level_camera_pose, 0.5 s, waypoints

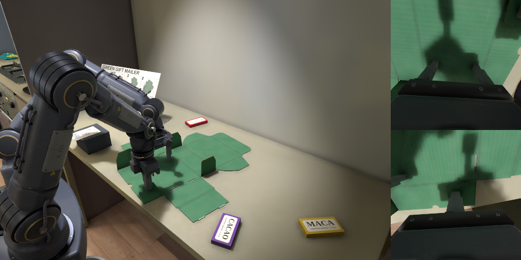R -174 577 701, 0 100 0, 59 0 -80, 0. L -159 585 854, 0 100 0, -81 0 -59, 86. Base. Camera 599, -1 46 89, 100 2 0
R456644425500600500559500420000 L460646464500600500419500441086 B500500500

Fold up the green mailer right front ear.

R464637427500600500558500419000 L460650463500600500420500440086
